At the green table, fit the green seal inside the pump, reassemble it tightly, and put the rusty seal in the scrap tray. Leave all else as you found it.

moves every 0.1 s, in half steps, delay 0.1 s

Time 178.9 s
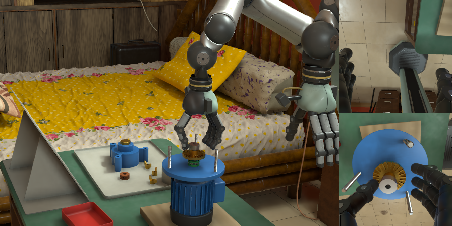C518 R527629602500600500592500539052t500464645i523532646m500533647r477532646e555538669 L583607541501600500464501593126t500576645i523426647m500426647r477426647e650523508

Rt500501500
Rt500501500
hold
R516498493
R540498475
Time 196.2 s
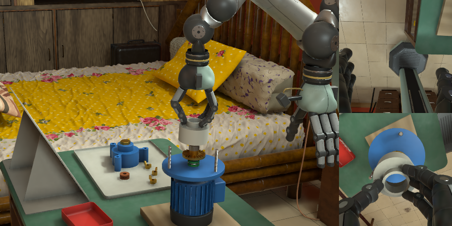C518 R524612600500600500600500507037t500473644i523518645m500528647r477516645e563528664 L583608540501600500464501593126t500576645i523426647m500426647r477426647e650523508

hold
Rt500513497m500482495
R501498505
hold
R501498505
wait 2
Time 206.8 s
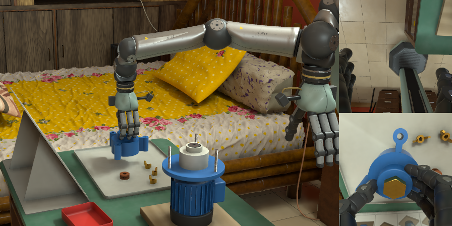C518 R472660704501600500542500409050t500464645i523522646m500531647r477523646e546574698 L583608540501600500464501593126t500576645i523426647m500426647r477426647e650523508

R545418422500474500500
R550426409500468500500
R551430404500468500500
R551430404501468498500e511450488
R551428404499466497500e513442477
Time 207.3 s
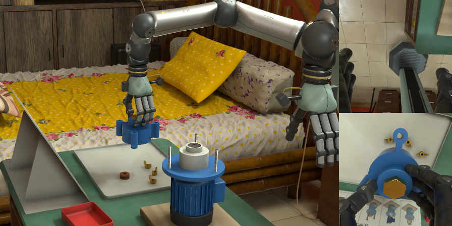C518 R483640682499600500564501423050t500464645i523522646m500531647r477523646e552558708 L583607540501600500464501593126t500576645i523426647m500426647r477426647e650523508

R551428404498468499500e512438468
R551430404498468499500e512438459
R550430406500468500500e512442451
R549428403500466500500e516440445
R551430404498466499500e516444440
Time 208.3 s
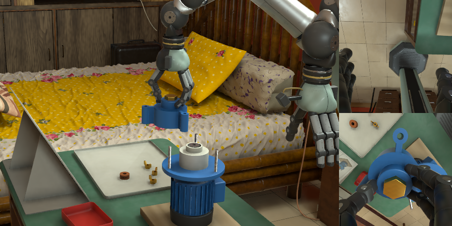C518 R511608629500600500597500476050t500464645i523522646m500531647r477523646e562527685 L583608540501600500464501593126t500576645i523426647m500426647r477426647e650523508

R555490393500468500500e506494425
R550494406500472500500e507498432
R543496421498476499500e508500442
R532502445498484499500e503502458
R521506468500490500500e500506472
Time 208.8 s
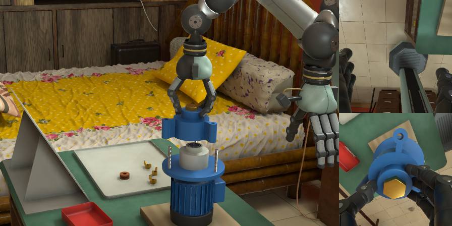C518 R524608603500600500600500503050t500464645i523522646m500531647r477523646e564525668 L583608540501600500464501593126t500576645i523426647m500426647r477426647e650523508

R511504485500494500500e500506484
Re500504493
hold
hold
hold
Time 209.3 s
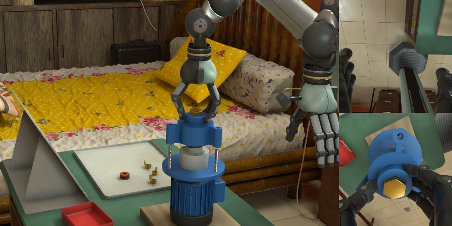C518 R525609600500600500600500506050t500464645i523522646m500531647r477523646e564526665 L583608540501600500464501593126t500576645i523426647m500426647r477426647e650523508

hold
R500494504
hold
R501496505
R502496504
hold
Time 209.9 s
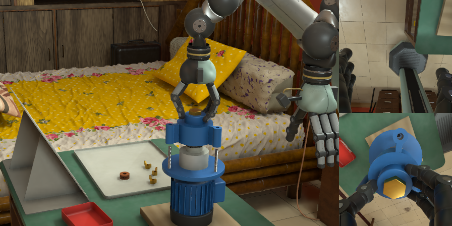C518 R525609600500600501600500506050t500464645i523522646m500531647r477523646e564526665 L583608540501600500464500593126t500576645i523426647m500426647r477426647e650523508

hold
R503498502
R505502503
R504504505
R502504504
R503504502
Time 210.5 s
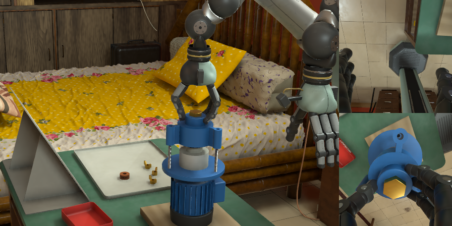C518 R525610600500600501600500506050t500464645i523522646m500531647r477523646e564526665 L583608540501600500464500593126t500576645i523426647m500426647r477426647e650523508

R503506502
R501506503
R502506504
hold
R503496502
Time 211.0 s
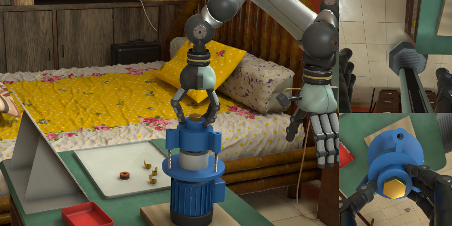C518 R525613600500600501600500506050t500464645i523522646m500531647r477523646e563528666 L583608540501600500464500593126t500576645i523426647m500426647r477426647e650523508

hold
hold
R503512502
R503530502
R502542504
R502542504
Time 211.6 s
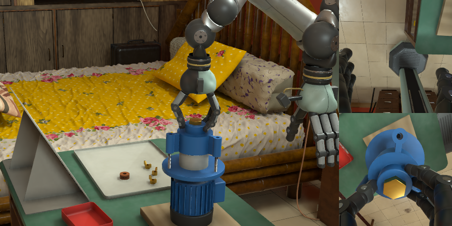C518 R525617600500600501600500506050t500464645i523522646m500531647r477523646e561530666 L583608540501600500464500593126t500576645i523426647m500426647r477426647e650523508

R502538504
R503532502
R503518502
hold
hold
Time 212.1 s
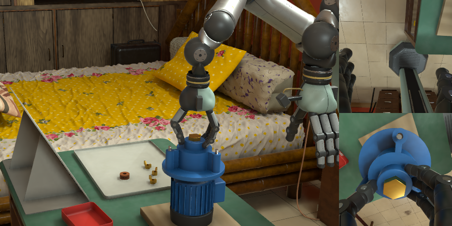C518 R525627600500600500600500506050t500464645i523522646m500531647r477523646e558535666 L583608540501600500464501593126t500576645i523426647m500426647r477426647e650523508

hold
R503502502t500514497i500495499m500489498r500494498
Rt500499500i500499500m500499500r500499500
Ri500501500m500501500r500501500
hold
Rt500501500i500502500m500501500r500502500
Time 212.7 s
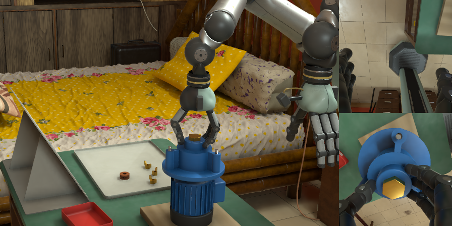C518 R526627600500600500600500506053t500461645i523523646m500532647r477523646e558535666 L584608540501600500464500593126t500576645i523426647m500426647r477426647e650523508

R501500503t500501500m500502500
Rt500496500i500506500m500505500r500506500
Rt500492500i500514500m500509500r500512500
Rt500490500i500516500m500507500r500515500
Rt500495500i500511500m500503500r500511500
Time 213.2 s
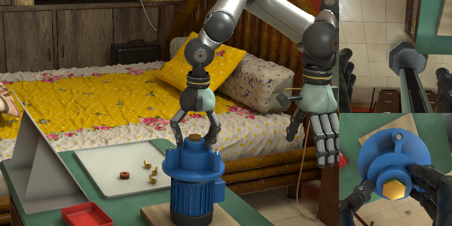C518 R526627601500600500600500506064t500457645i523532646m500539647r477532647e557535666 L583608540501600500464501593126t500576645i523426647m500426647r477426647e650523508

Rt500499500
Rt500502500
R502488501t500503500e506492497
R502468501t500504500e514482496
R499452506
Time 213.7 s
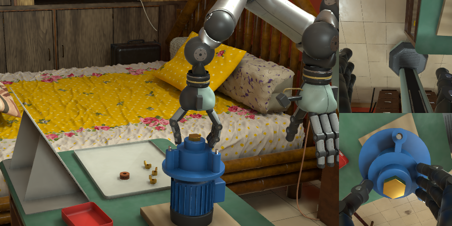C518 R525625600500600500600500506067t500455645i523540646m500540647r477540647e558534666 L583608540501600500464501593126t500576645i523426647m500426647r477426647e650523508

R496446514500498500500
R491458532500494500500
R482478552500492500500
R470496575500488500500
R460504597500484500500
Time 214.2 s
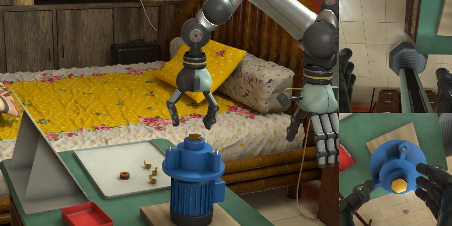C518 R522616608500600500599500511065t500458645i523540646m500540647r477540647e561529671 L584608540501600500464500593126t500576645i523426647m500426647r477426647e650523508

R458518605500482500500
R460538602500480500500
R463558592500480500500e479540557
R468578579500480500500e469560554
R472592572500482500500e466570547
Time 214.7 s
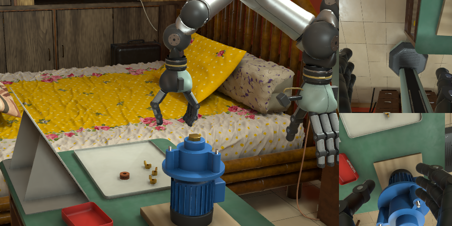C518 R511626634500600500596500528065t500458645i523540646m500540647r477540647e559533689 L584608540501600500464500593126t500576645i523426647m500426647r477426647e650523508

R474596568502482501500e470572540
R476594565502482501500e474576538
R477592563500482500500e478574534
R476596565500482500500e482576531
R476594562500482500500e487574527
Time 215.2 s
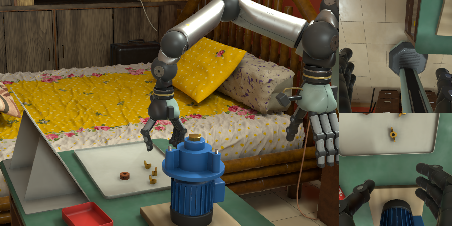C518 R503652652501600500589499545065t500458645i523540646m500540647r477540647e551552702 L583608540501600500464501593126t500576645i523426647m500426647r477426647e650523508

R477592560501482503500e490570522
R479586552501484503500e491570516
R486572540500488500500e494558510
R492554526
R497532512501498503500
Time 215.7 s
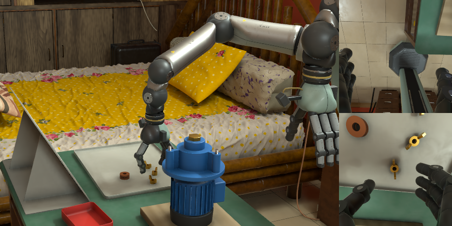C518 R497676666501600500582499557065t500458645i523540646m500540647r477540647e549570708 L583608540501600500464501593126t500576645i523426647m500426647r477426647e650523508

R500512504501498503500
R503500499
hold
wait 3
R504496498
hold
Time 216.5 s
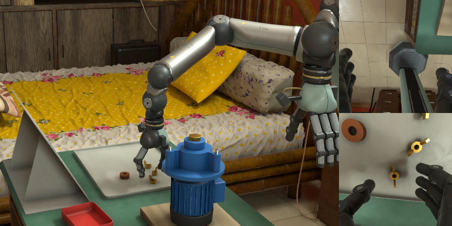C518 R496679666500600500582500557065t500458645i523540646m500540647r477540647e549573708 L583608540501600500464501593126t500576645i523426647m500426647r477426647e650523508

R501498498
hold
hold
R502506501500502500500t500502500i500498500m500498499r500498500
R500514500t500505500i500495500m500495499r500495500
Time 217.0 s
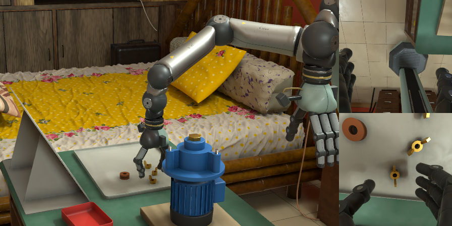C518 R496679666500600500582500557065t500458645i523540646m500540647r477540647e549573707 L583608540501600500464501593126t500576645i523426647m500426647r477426647e650523508

R500520500500502500500t500509500i500491500m500492500r500491500
R500524500t500511500i500489500m500490500r500489500
R501522498t500512500i500488500m500488500r500488500
R501516498t500512500i500488500m500488500r500488500
Rt500512500i500488500m500488500r500488500
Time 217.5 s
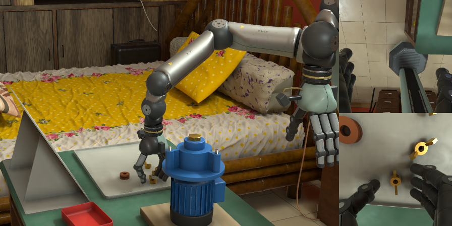C518 R496684666500600500583500556044t500468645i523529646m500530646r477529647e548576706 L583608540501600500464501593126t500576645i523426647m500426647r477426647e650523508

Rt500512500i500488500m500489500r500488500
R503500502t500512500i500489500m500488500r500489500
Rt500507500i500495500m500495500r500495500
Rt500505500i500496500m500495500r500496500
Rt500503499i500499500m500498499r500499500
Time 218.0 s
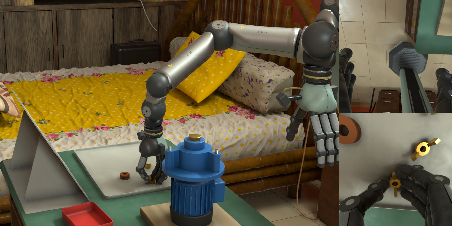C518 R496685666500600500583500556015t500482645i523513647m500515647r477513647e548577706 L583607540501600500464501593126t500576645i523426647m500426647r477426647e650523508

Rt500508497i500497499m500495498r500497499
R503498499t500513494i500495497m500492496r500495497
R503488499r500495497
R502476501t500512495i500495498m500489496r500495498
R502468501t500507498i500498500m500489497r500497500
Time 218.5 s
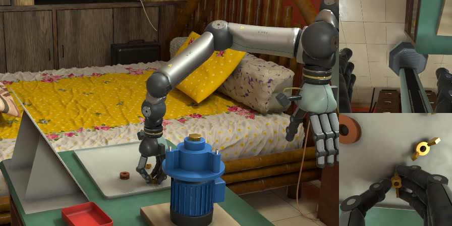C518 R496685666500600500583500556013t500486644i523510645m500516647r477510645e548577706 L583608540501600500464501593126t500576645i523426647m500426647r477426647e650523508

R503468499t500506498
R503478499
R503492499500502500500r500498499
hold
R500498500
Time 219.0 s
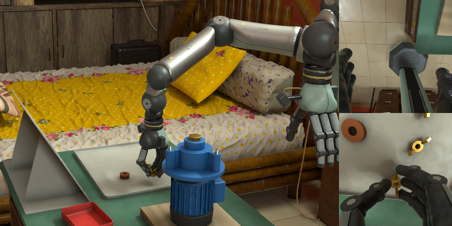C518 R496679666500600500583500556013t500485644i523509645m500516647r477509646e548574707 L583607540501600500464501593126t500576645i523426647m500426647r477426647e650523508

R502494501
R504476498500498500500
R507452492500496500500
R516426477500492500500
R525408461500488500500
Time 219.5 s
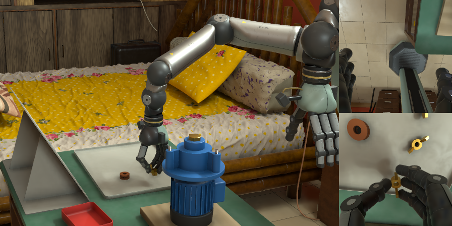C518 R496674665500600500582500557013t500485644i523509645m500516647r477509645e549571708 L583608540501600500464501593126t500576645i523426647m500426647r477426647e650523508

R533400447500482500500t500508497i500498499
R539398437500478500500t500509496i500497499m500489496r500498499e504444477
R541402433501478498500t500511496i500496499m500488496r500497499e506436466
R541400433501476498500e510428459
R542398432501476498500t500509497i500498499m500489496e517418454
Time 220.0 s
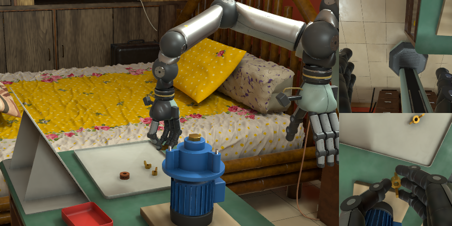C518 R505648651500600500572500570013t500485644i523509645m500515647r477509645e551557705 L583607540501600500464501593126t500576645i523426647m500426647r477426647e650523508

R541402433500476500500t500510496i500497499m500488496e519424451
R543404430498476499500t500511495m500488495e524424447
R546412428499476497500t500512495i500496498m500487495r500496498e526432443
R553428415500476500500t500508497i500498499m500489496r500498499e518450437
R559452405500476500500e518458429
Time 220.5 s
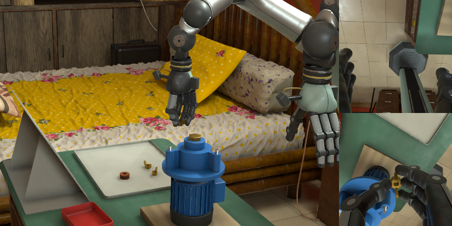C518 R516622632500600500553500584013t500485644i523509645m500515647r477509645e557535693 L583607540501600500464501593126t500576645i523426647m500426647r477426647e650523508

R562474397500474500500e518464420
R563488395500476500500e513478417
R563496398498478499500e508492422
R560500403498478499500
R549506422498482499500
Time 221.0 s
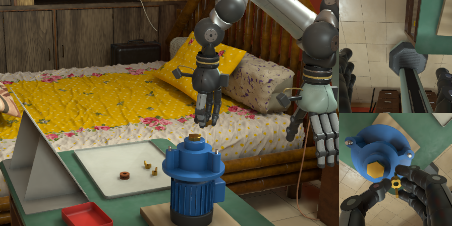C518 R533616605500600501533500594013t500485644i523509645m500515647r477509645e562527673 L583608540501600500464501593126t500576645i523426647m500426647r477426647e650523508

R537512443498488499500
R521524471498492499500
R510532490
R503524499
hold
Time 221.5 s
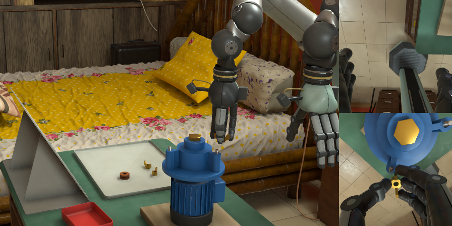C518 R542621591500600500523500597013t500485644i523509645m500515647r477509645e562530662 L584608540501600500464500593126t500576645i523426647m500426647r477426647e650523508

hold
R502498504
hold
hold
R501500505
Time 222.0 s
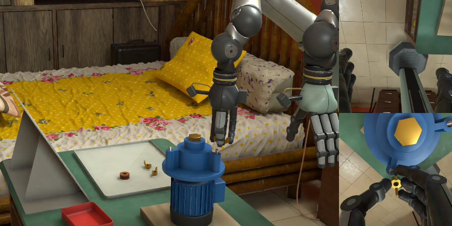C518 R541622591500600500523500597013t500485644i523509645m500515647r477509645e561531662 L584608540501600500464500593126t500576645i523426647m500426647r477426647e650523508

R500500507
hold
hold
hold
R494500499
R489502496
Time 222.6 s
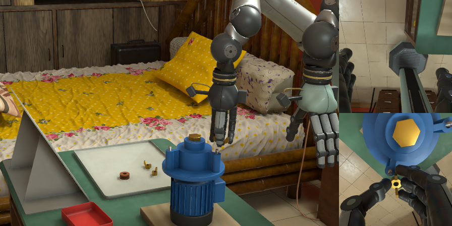C518 R541622592500600500523500597013t500485644i523509645m500515647r477509645e561531663 L583608540501600500464500593126t500576645i523426647m500426647r477426647e650523508

R489504496
R491504495
R497506498
R501508503499502502500
R502510504499516502500
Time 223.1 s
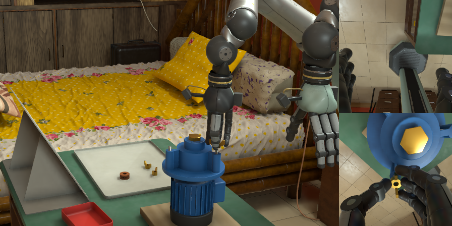C518 R539624590501600500523500597013t500485644i523509645m500515647r477509645e561532660 L583608540501600500464500593126t500576645i523426647m500426647r477426647e650523508

R501510503500530500500t500507498r500499500
R501508503500536500500
R502508504500536500500
R502506504500536500500
R502504504500534500500t500509497i500499500m500490496r500498499
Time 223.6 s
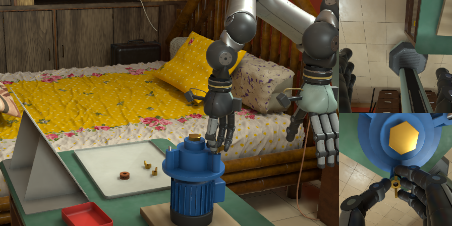C518 R538627590500600500546500589013t500484645i523508645m500514647r477509645e559535661 L583608540501600500464500593126t500576645i523426647m500426647r477426647e650523508

R502504504500522500500t500511496m500489496r500497499
Rt500512495i500498499
R502502504t500513495m500489496r500497499
Ri500497499m500488496r500497499
Rt500510497i500498500m500491497
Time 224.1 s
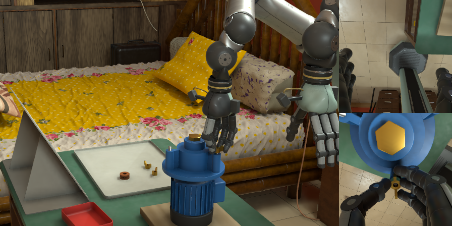C518 R538627590500600500561500580012t500484645i523507644m500514646r477508645e558536661 L583608540501600500464500593126t500576645i523426647m500426647r477426647e650523508

Rt500503499i500499500m500497499r500499500
Rt500499500i500501500m500501500r500501500
hold
Rt500499500i500502500m500501500r500502500
Ri500502500m500501500
Rt500497500i500504500m500503500r500504500
Rt500493500i500510501m500506500r500509501
Rt500489499i500514501m500509500r500513501
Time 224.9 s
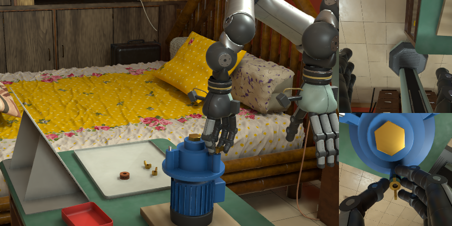C518 R538627590500600500560500580017t500481645i523509645m500516647r477510645e558537661 L583608540501600500464500593126t500576645i523426647m500426647r477426647e650523508

Rt500488499i500516501m500511500r500515501
Rt500488500i500515501m500512500r500515501
Ri500512501m500510500r500512500
Rt500495500m500506500r500507500
Rt500498500
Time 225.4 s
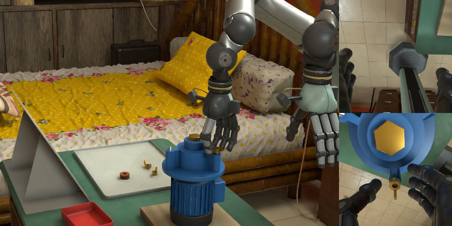C518 R539627590500600500560500580046t500467645i523529646m500530647r477529647e558537661 L583608540501600500464500593126t500576645i523426647m500426647r477426647e650523508

hold
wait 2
R506496506
R508494509
R509490512
R511490513
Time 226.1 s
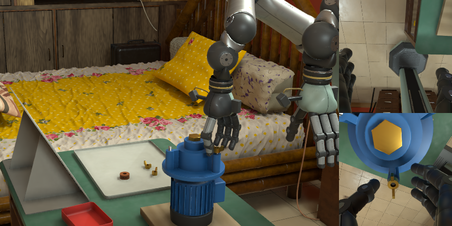C518 R539627591500600500560500580050t500466645i523532647m500533647r477532647e558536662 L583608540501600500464500593126t500576645i523426647m500426647r477426647e650523508

R509492512
R507494511
R505496507
hold
hold
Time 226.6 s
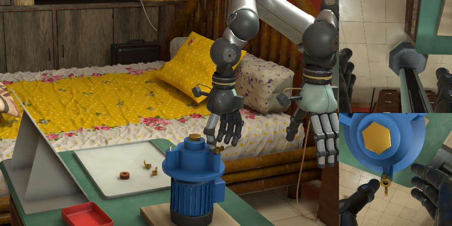C518 R541625593500600500560500580050t500466645i523532647m500533647r477532647e558535665 L583608540501600500464500593126t500576645i523426647m500426647r477426647e650523508

R495498509
R490498517
R491498527e501494519
R500500532
R512498535
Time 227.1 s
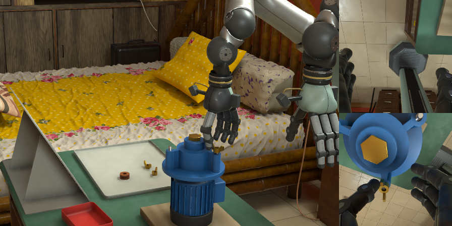C518 R539625597500600500560500580050t500465645i523532647m500533647r477532647e558534667 L583608540501600500464500593126t500576645i523426647m500426647r477426647e650523508

R523498532
R537500519
R546500504t500503499
R541498482t500504499
R526498462500498500500
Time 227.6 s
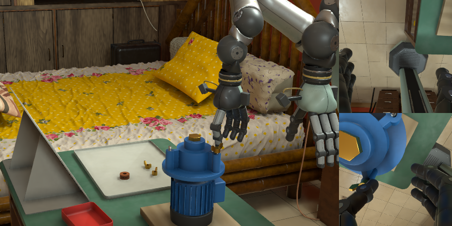C518 R547625602500600500561500580051t500464645i523532647m500533647r477532647e558533673 L583608540501600500464501593126t500576645i523426647m500426647r477426647e650523508

R505500455
R484500456
R466500476t500498501
R455500497t500496501
R460500521
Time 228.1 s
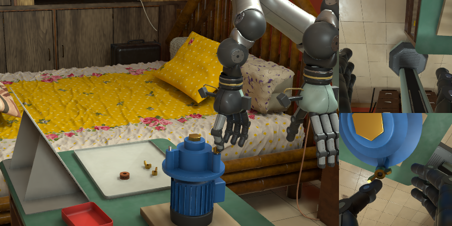C518 R544625592500600500560499580046t500469644i523532647m500533647r477532647e558534664 L584608540501600500464500593126t500576645i523426647m500426647r477426647e650523508

R472500541t500495501
R494500550t500496501
R516498548
R535498532
R547498511t500503500e504492509
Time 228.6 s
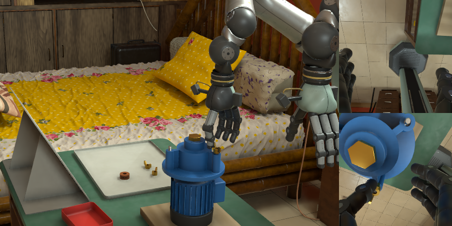C518 R541625601500600500560500580054t500461646i523532647m500533647r477532647e557535672 L583608540501600500464500593126t500576645i523426647m500426647r477426647e650523508

R545500487t500504499
R532498465t500505499
R512500456t500504499
R490500457t500502500
R474500469
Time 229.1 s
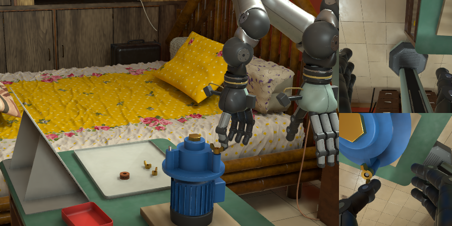C518 R549625596500600500560500580047t500468644i523532647m500533647r477532647e558534668 L584607540501600500464501593126t500576645i523426647m500426647r477426647e650523508

R466500487
R468500503t500496501
R478500510t500495501
R487500511
Rt500496500
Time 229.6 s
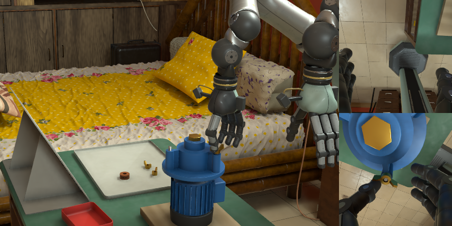C518 R542626593500600500559500580049t500467645i523532647m500533647r477532647e558535664 L584608540501600500464500593126t500576645i523426647m500426647r477426647e650523508

Rt500497500
hold
R500498504
R496498511
R491498520
R490498529t500501500
